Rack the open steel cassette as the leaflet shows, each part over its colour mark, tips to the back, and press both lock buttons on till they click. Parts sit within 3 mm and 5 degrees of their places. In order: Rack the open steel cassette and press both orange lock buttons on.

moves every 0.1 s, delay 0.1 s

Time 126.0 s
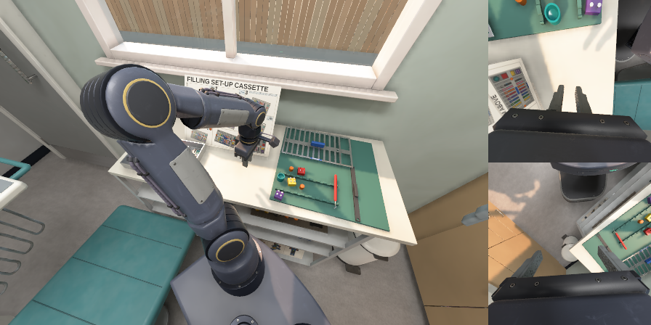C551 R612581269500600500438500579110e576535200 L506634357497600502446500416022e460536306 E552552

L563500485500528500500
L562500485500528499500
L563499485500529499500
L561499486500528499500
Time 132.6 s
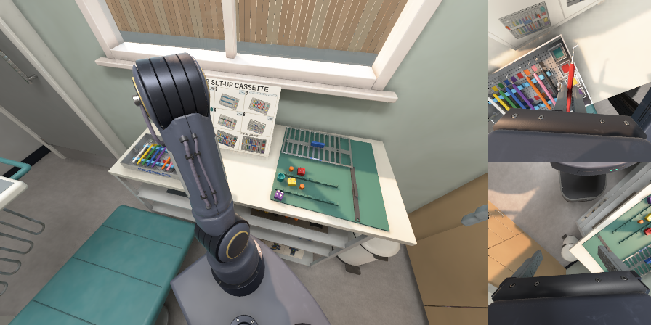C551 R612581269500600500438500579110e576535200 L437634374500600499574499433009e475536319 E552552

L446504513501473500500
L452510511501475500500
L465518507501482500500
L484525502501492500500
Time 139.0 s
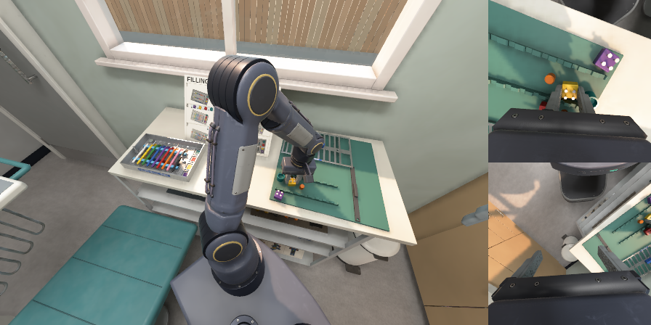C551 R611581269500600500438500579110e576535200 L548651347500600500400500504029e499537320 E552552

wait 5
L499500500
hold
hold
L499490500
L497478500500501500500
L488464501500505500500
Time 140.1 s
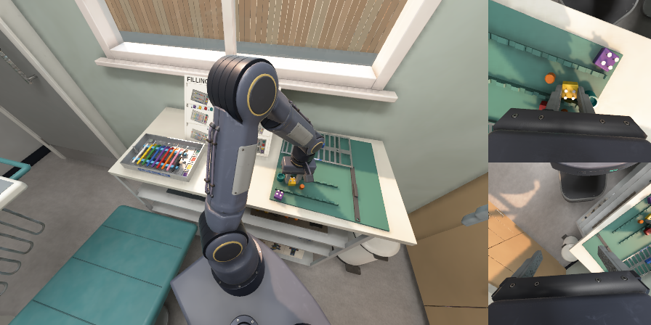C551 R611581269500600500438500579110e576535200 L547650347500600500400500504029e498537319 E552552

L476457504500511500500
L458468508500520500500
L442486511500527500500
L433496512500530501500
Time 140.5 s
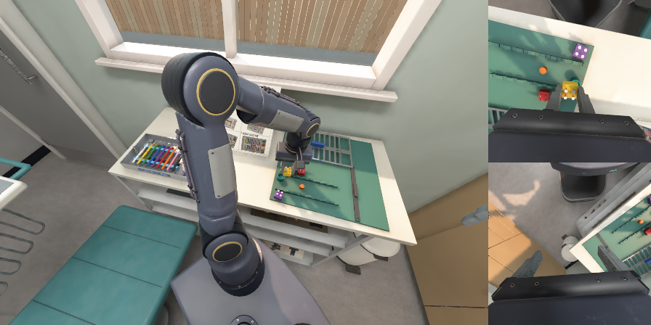C551 R611581269500600500438500579110e576535200 L537635349500600500402500522029e480534314 E552552

L433498512500531501500
L433499512500532501500
L432499513500532501500
L434499512500531501500
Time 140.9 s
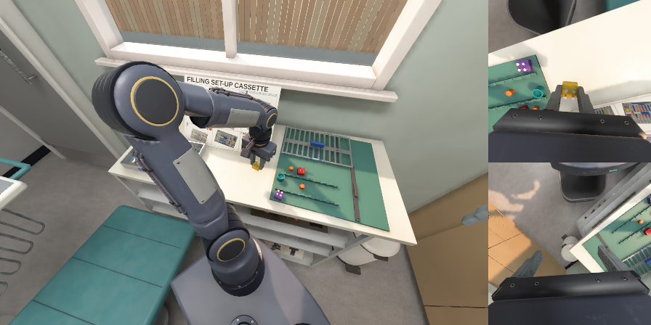C551 R612581269500600500438500579110e576535200 L508633355501600500423501564029e461535306 E552552

L434499512500531500500
L432499513500532500500e479506485
L433499513501531501500e482507489
L434499513501531501500e485506493
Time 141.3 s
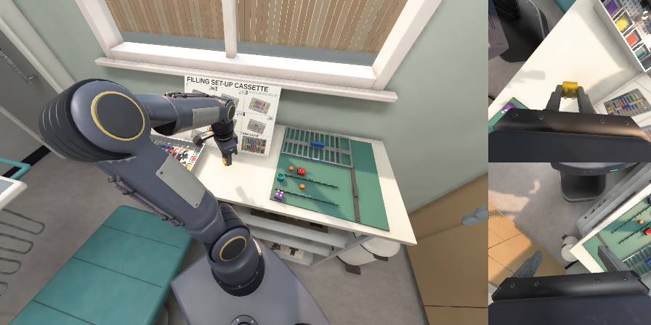C551 R612581269500600500438500579110e576535201 L479633360501600499461501592029e451538297 E552552

L433499513500531501500e486507497
L437501513501530501500e484509502
L443506511501527501500e481512504
L461515507501518501500e483512508
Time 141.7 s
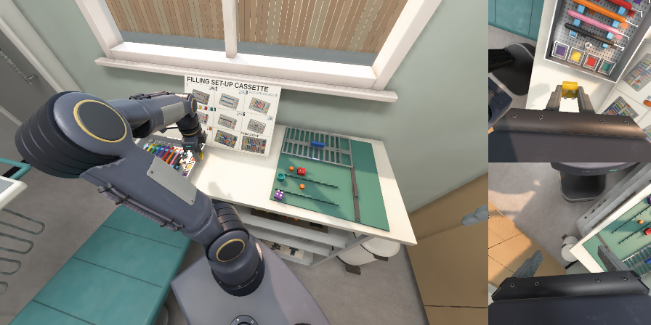C551 R612581269500600500438500579110e576535200 L451633366501600500506500600029e443541296 E552552

L478523504500510501500
L491521502500505501500
L498513501
L500505500
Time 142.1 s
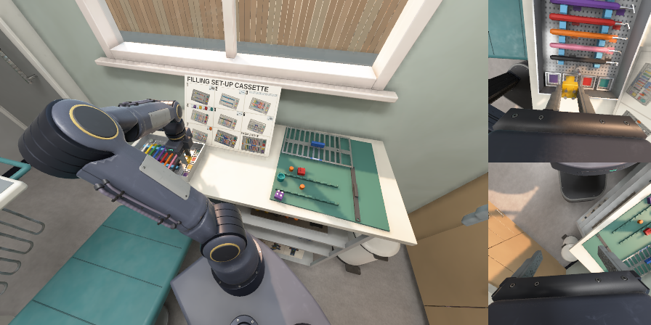C551 R612581269500600500438500579110e577535200 L440642368500600499525501597029e437546300 E552552

hold
hold
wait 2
L501507499501499500500
L501515499
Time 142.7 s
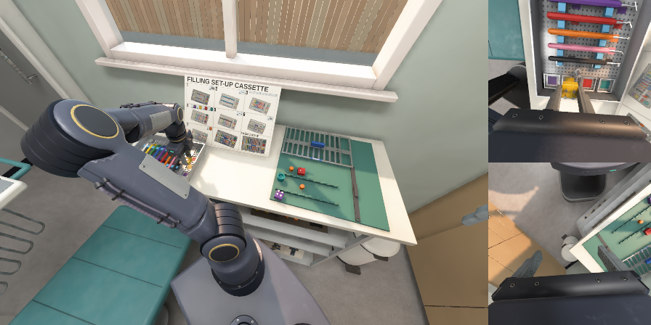C551 R612581269500600500438500579110e577535200 L440643368500600500525501597029e437546300 E552552

L500517499
L500514499
L500510499
L500507499
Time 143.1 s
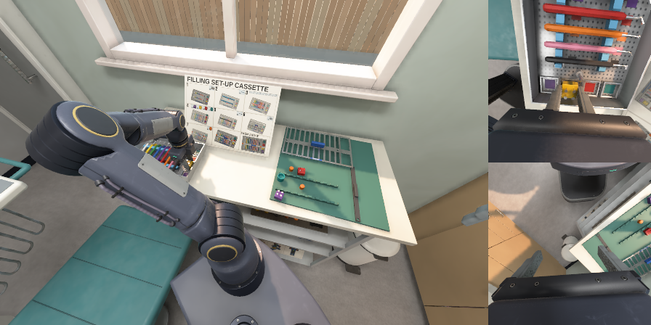C551 R612581269500600500438500579110e577535200 L440650368500600500524500597029e434549303 E552552

L500503499
hold
L500500499
hold
L500500499500500500510
L500500499500500500503
L500500500
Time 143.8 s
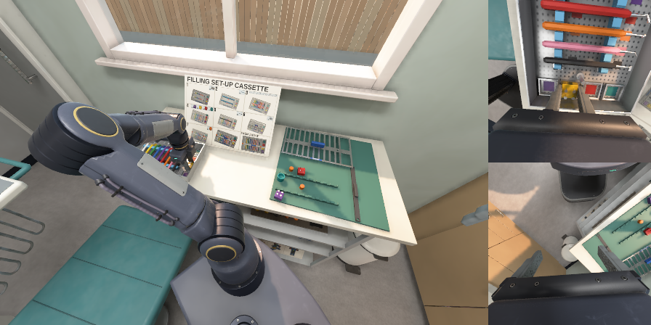C551 R612581269500600500438500579110e577535200 L440652368500600500524500597029e434550304 E552552

hold
hold
hold
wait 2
L500492499
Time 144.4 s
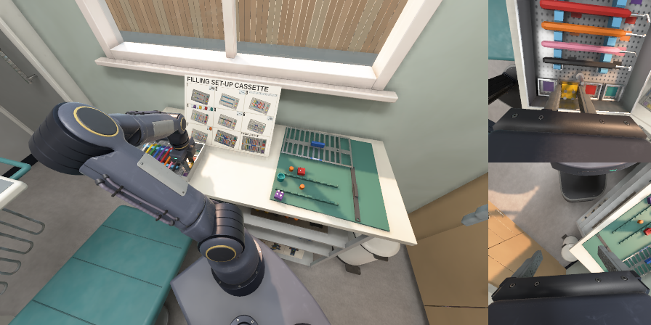C551 R612581269500600500438500579110e577535200 L440652369500600500524500597032e433550304 E552552

L500483499
L501475499
L503469499500499500500
L518467496500494500500
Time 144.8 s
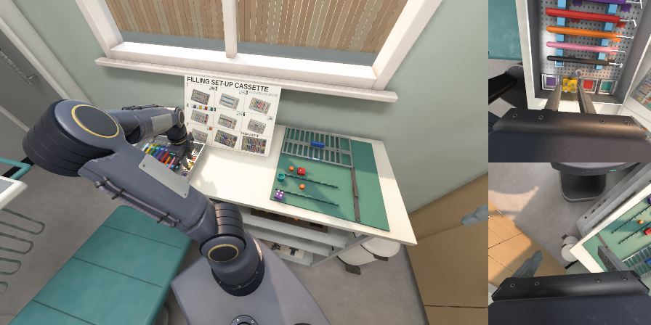C551 R612581269500600500438500579110e577535200 L440644368500600500524500597032e436547301 E552552

L537469493500489500510
L552481490500484500500
L559494489500482499500
L562499488500481499500
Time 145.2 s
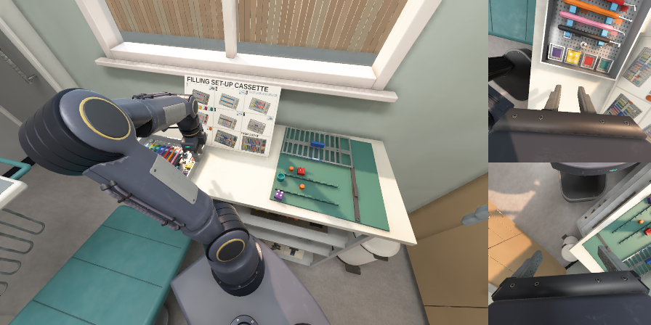C551 R612581269500600500438500579110e576535201 L457634366499600501506499600032e446540296 E552552

L563500488500481500500
L562501488500481500500
L562501488500480499500
L561500489500481499500
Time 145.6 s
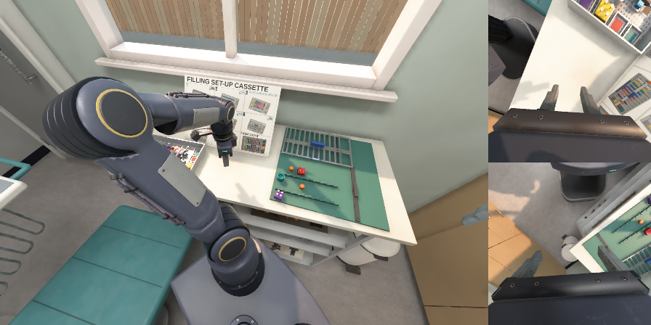C551 R612581269500600500438500579110e576535201 L484634361499600501477499597042e452537299 E552552

L563500489500481499500
L563500488500481499500
L560501488500481499500
L560504489500481499500
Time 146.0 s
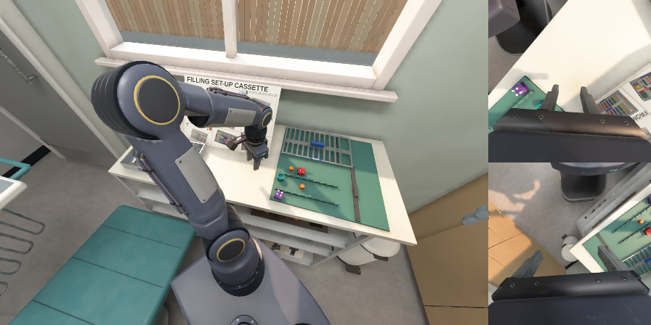C551 R612581269500600500438500579110e576535200 L511635356499600501450499587042e463535307 E552552

L556507490500483499500
L546511492500486499500
L535514494500489499500
L520513496500494499500
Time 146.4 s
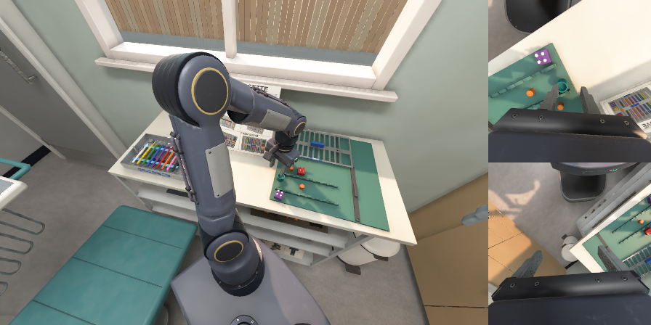C551 R612581269500600500438500579110e576535200 L533639352499600500431499572042e480534315 E552552

L508510498500497499500e515500501
L501505499
L500501499
hold
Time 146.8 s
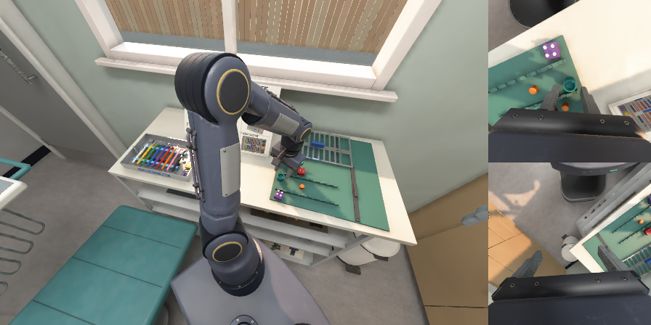C551 R612581269500600500438500579110e576535200 L537643351499600500428500569042e488535316 E552552

hold
L499509500
L499517499
L499517499
L499513499501500500478
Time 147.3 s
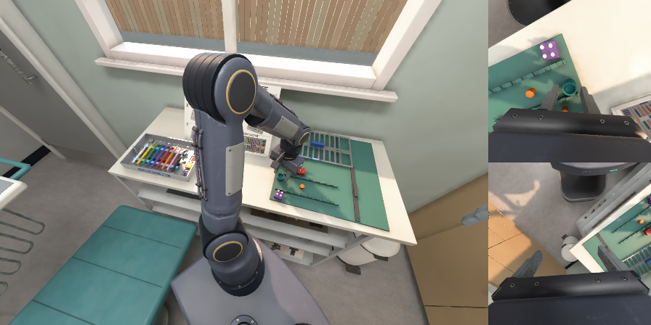C551 R612581269500600500438500579110e576535200 L537648351499600500428500569042e490535317 E552552

L499507499
L500502500
hold
hold
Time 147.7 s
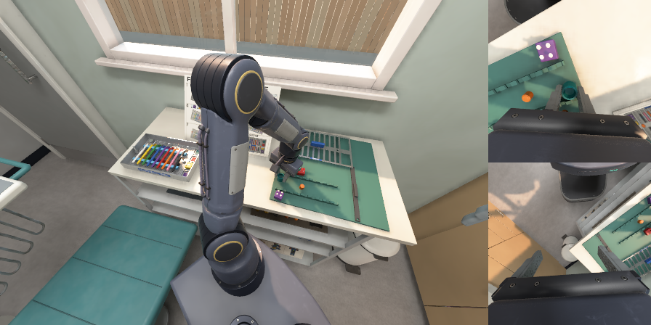C551 R612581269500600500438500579110e576535200 L537650351499600500428499569029e493536318 E552552

hold
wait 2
L499491499
L498480500500501500500
L493466502500503499500
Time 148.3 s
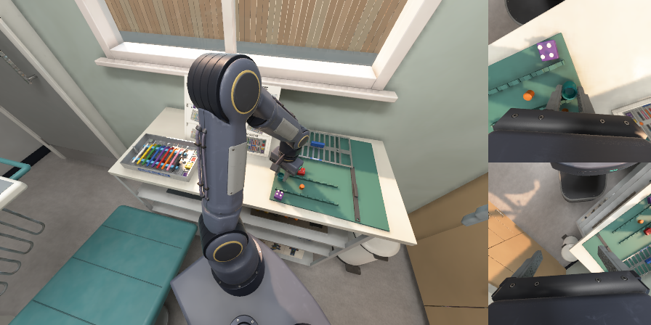C551 R612581269500600500438500579110e576535200 L537648351499600501428499569029e492536318 E552552

L484458506500505500500
L465466513500511500500
L450484520500516500500
L443494523499518501500
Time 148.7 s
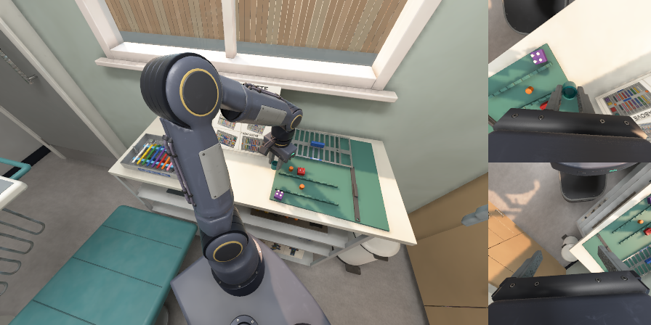C551 R612581269500600500438500579110e576535200 L526633356501600501438500578029e476534313 E552552

L442498524500519501500
L441499523500519500500
L441499523500519500500
L442499524501519501500
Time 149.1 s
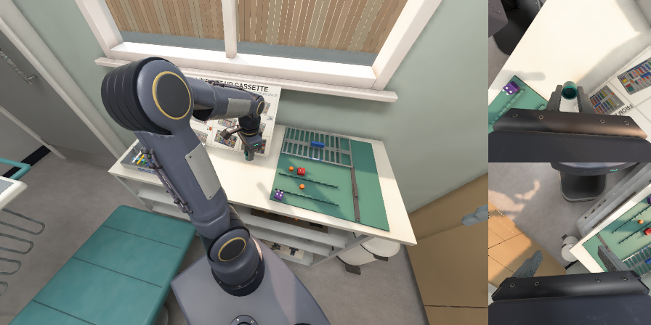C551 R612581269500600500438500579110e576535200 L501633366501600500462501593029e466535309 E552552

L442499524501519501500
L442499523501519500500
L442499523501519500500
L442498524500519501500
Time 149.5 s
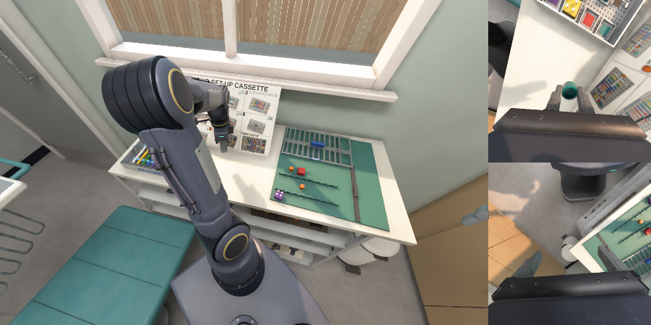C551 R612581269500600500438500579110e576535200 L475632377501600500490500600029e467535309 E552552

L443499524500519501500
L446503522501518500500
L453508518501516500500
L470516511501510501500
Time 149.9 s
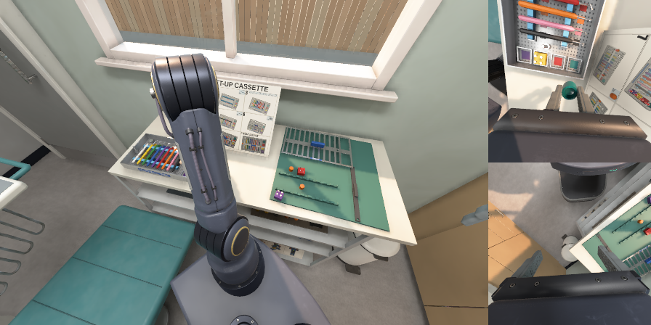C551 R612581269500600500438500579110e576535200 L451633387501600500517500599029e476538321 E552552

L485522505501505501500
L496519501
L500512499500501500500
L500505499
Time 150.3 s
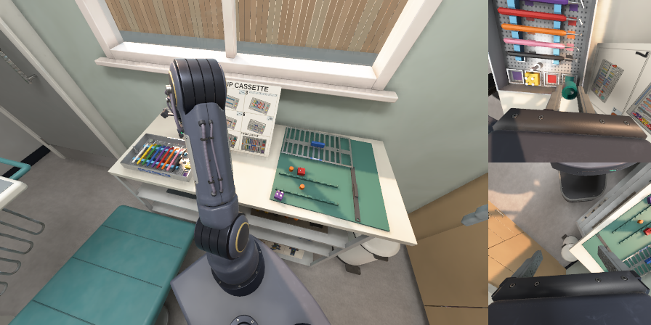C551 R612581269500600500438500579110e576535200 L445642390500600500524500597029e478542331 E552552

hold
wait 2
L500499498
L500501498
L500507499
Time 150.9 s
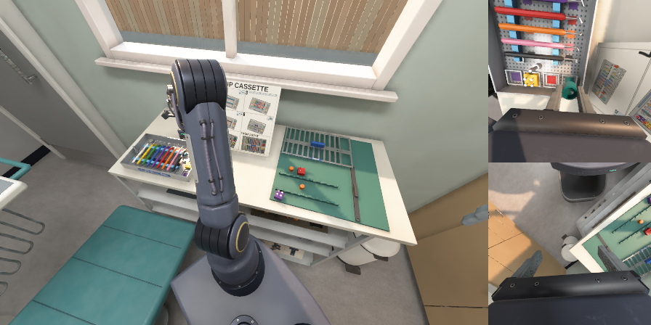C551 R612581269500600500438500579110e576535200 L445643390500600500524500597029e478543332 E552552

L500514499
L500516499
L500514499
L500510499
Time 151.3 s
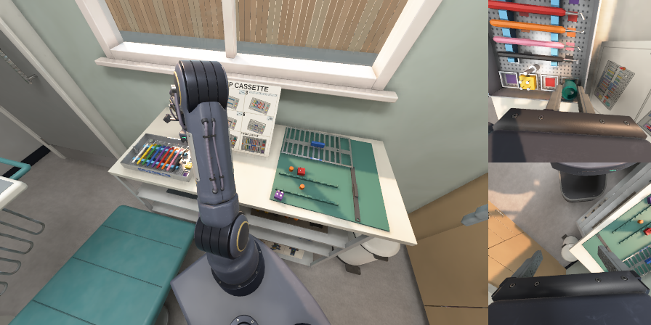C551 R612581269500600500438500579110e576535200 L445648390500600500524500597029e478545335 E552552

L499507498e504503505
hold
L500501499
hold
